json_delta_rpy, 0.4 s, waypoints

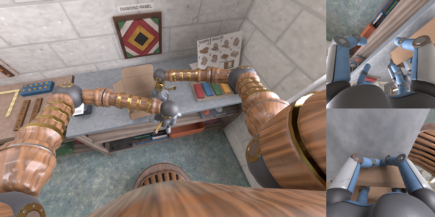R 620 -111 848, -8 4 -100, -79 61 9, 12, tips 0 -14 171, 11 -3 168, -2 17 171, -16 2 170. L 461 -111 925, 29 -2 -96, 2 100 -1, 110, tips 0 65 179, 64 0 178, 0 -65 179, -65 0 179. Base. Camera 104 -16 1692, 49 -11 -86, -22 -97 0

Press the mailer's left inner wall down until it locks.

{"right": {"position": {"x": 4.2, "y": 0.8, "z": 0.9}, "rotation": {"roll": 0.2, "pitch": -0.3, "yaw": 0.0}, "grip": 0.00, "thumb": {"thumb_x": 0.0, "thumb_y": 9.7, "thumb_z": -6.1}, "index": {"index_x": -17.0, "index_y": 7.0, "index_z": -11.0}, "middle": {"middle_x": 4.0, "middle_y": -18.0, "middle_z": -12.1}, "ring": {"ring_x": 18.0, "ring_y": -7.0, "ring_z": -12.0}}, "left": {"position": {"x": 15.7, "y": -9.9, "z": -8.2}, "rotation": {"roll": -0.1, "pitch": -1.1, "yaw": 2.2}, "thumb": {"thumb_x": 0.0, "thumb_y": -0.3, "thumb_z": 0.0}, "index": {"index_x": 0.4, "index_y": 0.1, "index_z": 0.0}, "middle": {"middle_x": 0.5, "middle_y": -0.3, "middle_z": 0.1}, "ring": {"ring_x": -0.2, "ring_y": -0.3, "ring_z": 0.2}}, "base": {"forward": 0.1, "left": -0.1, "turn_left": 0.0}}
